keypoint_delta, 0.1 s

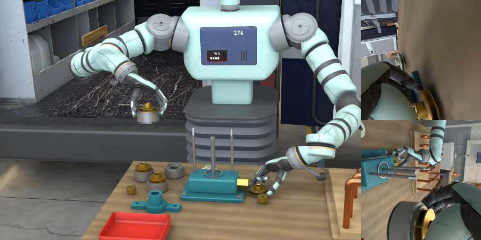R -106 436 1344, 2 77 -64, 100 0 2, 53, tips 13 7 104, 17 73 105, 4 72 105. L 191 659 1321, -64 66 -40, 53 0 -85, 37, tips 13 -5 104, 13 -73 105, 5 -36 62. Base. Camera 673, -1 32 95, 100 4 0

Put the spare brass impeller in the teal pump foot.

R500499500516501501485501500t501519498i500487499m501494499 L500500500495500509506499491t500490500i500508500m500500500 B500500500
